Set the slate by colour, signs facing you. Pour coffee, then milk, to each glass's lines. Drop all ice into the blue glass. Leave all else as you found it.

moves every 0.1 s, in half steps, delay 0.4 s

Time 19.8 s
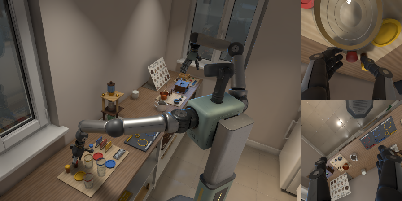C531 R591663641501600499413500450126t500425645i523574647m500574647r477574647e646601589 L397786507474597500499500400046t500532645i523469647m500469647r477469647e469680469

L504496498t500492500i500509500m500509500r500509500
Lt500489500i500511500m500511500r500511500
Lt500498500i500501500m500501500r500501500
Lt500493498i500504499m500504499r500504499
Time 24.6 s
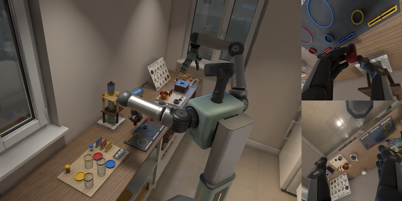C531 R591663641501600499413500450126t500425645i523574647m500574647r477574647e646600589 L492769614495597525408506461025t500521645i523485646m500479647r477486646e477671530

L576510581502526499500t500494498i500501500r500501500
L570510577502524499500
L558516563500520500500
L540518544500514500500
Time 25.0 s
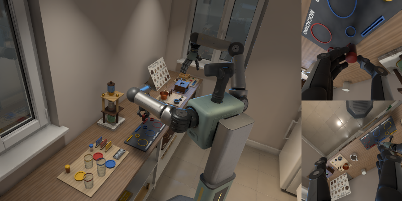C531 R591663641501600499413500450126t500425645i523574647m500574647r477574647e646600588 L512772636502597526402507483025t500521645i523485646m500478647r477485646e494674552

L525518524502508499500t500495499i500499500m500507498r500499500
L510512509502504499500t500496499
L503506501
hold
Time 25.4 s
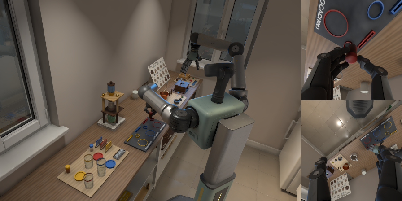C531 R592663641501600499413500450126t500425645i523574647m500574647r477574647e646601588 L526775652507597525400507499025t500521645i523486646m500478648r477486646e511679565

Lm500508498
hold
hold
hold
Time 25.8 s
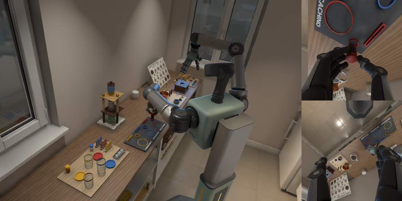C531 R591663641501600499413500450126t500425645i523574647m500574647r477574647e646601588 L528778654508597525400508502025t500521645i523485646m500478648r477485646e514681566

L498498494
L497498493
hold
hold
hold
